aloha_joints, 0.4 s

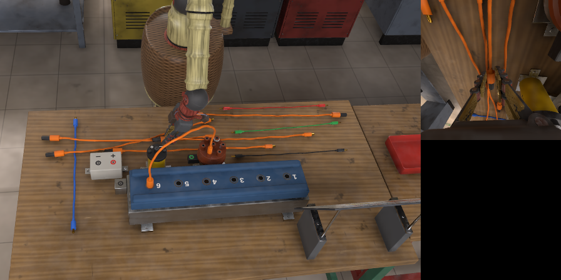R joints 7 16 39 92 -24 45 102, 508 -136 870, -19 -26 -95, 98 -4 -19, 21. Torso joints 217. Base. Camera 1589 -351 2262, -59 21 -78, 20 97 11
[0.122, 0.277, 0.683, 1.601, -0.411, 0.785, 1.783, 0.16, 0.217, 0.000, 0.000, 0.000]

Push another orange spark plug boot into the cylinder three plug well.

[0.244, 0.186, 0.572, 1.603, -0.054, 0.875, 1.463, 0.00, 0.217, 0.000, 0.000, 0.000]
